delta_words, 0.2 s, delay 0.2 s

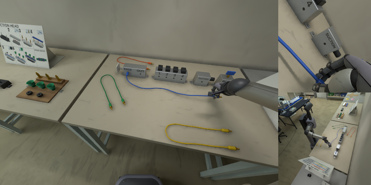R 424 478 397, 16 99 1, 21 -5 98, 9, tips 13 26 105, 20 45 106, 6 50 105, -8 34 50. Base. Head 0 49. Camera 1384, 0 75 66, 100 0 0

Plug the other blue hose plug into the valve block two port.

R up 12 away 1 tipaway 0 close 9t501510497i499496498m500495498r500501499 B500500500 E500500
